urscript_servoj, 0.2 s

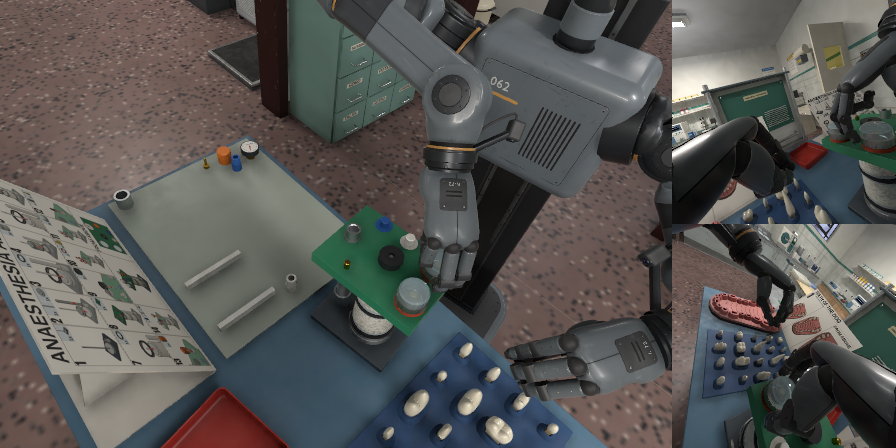R joints 112 65 -89 132 82 -54 59, 470 31 239, -1 -1 -100, 78 63 -1, 53, tips 17 12 124, 27 81 125, 6 81 124, -13 40 66. L joints 11 43 7 135 66 -68 22, 529 178 235, 23 -53 -82, -84 31 -44, 0, tips 15 -38 123, 24 -49 124, 6 -50 124, -13 -51 121. Torso joints 610. Base. Camera 849 101 723, -53 -35 -77, -62 78 7
servoj([1.9462, 1.1423, -1.5462, 2.3053, 1.4345, -0.9350, 1.0357]) # right
rq_move(115) # right
set_thumb([0.017, 0.012, 0.124]) # right
set_index([0.027, 0.081, 0.125]) # right
set_middle([0.006, 0.081, 0.124]) # right
set_ring([-0.013, 0.040, 0.066]) # right
servoj([0.1996, 0.7433, 0.1287, 2.3639, 1.1522, -1.1842, 0.3905]) # left
rq_move(255) # left
set_thumb([0.015, -0.038, 0.123]) # left
set_index([0.024, -0.049, 0.124]) # left
set_middle([0.006, -0.050, 0.124]) # left
set_ring([-0.013, -0.051, 0.121]) # left
set_torso([0.610])
set_base([0.000, 0.000, 0.0000])

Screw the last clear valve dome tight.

servoj([1.8593, 1.1677, -1.4554, 2.2168, 1.7337, -0.8185, 0.4249]) # right
rq_move(114) # right
set_middle([0.006, 0.082, 0.125]) # right
servoj([0.1978, 0.7435, 0.1302, 2.3650, 1.1532, -1.1844, 0.3895]) # left
set_thumb([0.016, -0.041, 0.122]) # left
set_index([0.024, -0.052, 0.124]) # left
set_middle([0.006, -0.050, 0.123]) # left
set_ring([-0.013, -0.052, 0.121]) # left
set_base([0.000, 0.000, 0.0008])
